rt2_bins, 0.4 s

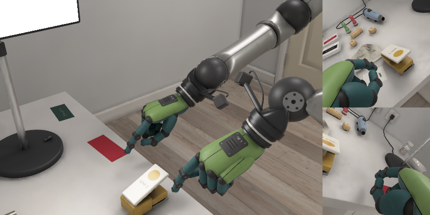R 744 -30 28, 27 8 -96, 95 11 28, 0, tips 33 78 95, 29 110 122, 5 40 64, -10 38 59, -22 38 55. L 667 160 68, 8 -19 -98, -97 -23 -4, 0, tips 33 -78 94, 29 -110 121, 5 -40 64, -10 -38 59, -22 -37 54. Camera 845 637 531, -16 -85 -50, -98 19 -2

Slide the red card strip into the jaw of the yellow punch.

0 147 94 117 126 132 126 255 128 128 128 128 128 128 128 128 128 128 128 128 128 128 128 132 131 132 160 123 168 255 128 128 128 128 128 128 128 128 128 128 128 128 128 128 128
